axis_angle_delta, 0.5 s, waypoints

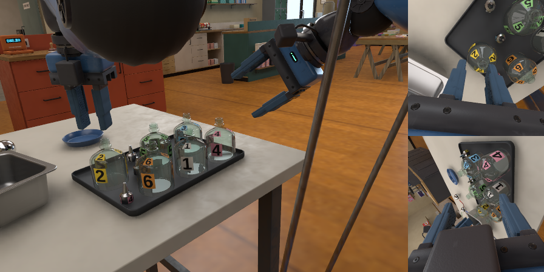R 402 0 157, 62 52 -59, -56 -23 -79, 72. L 459 280 128, 10 -3 -99, -49 -87 -2, 32. Base. Camera -109 254 282, 90 -28 -34, -32 -95 -5

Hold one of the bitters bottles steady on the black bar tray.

right position: 1.2 12.5 -1.5; rotation: -0.44 -0.53 0.72 62.5
left position: -0.6 -1.1 -1.2; rotation: 0.29 0.89 -0.35 6.1
base: 0.0 0.0 0.0
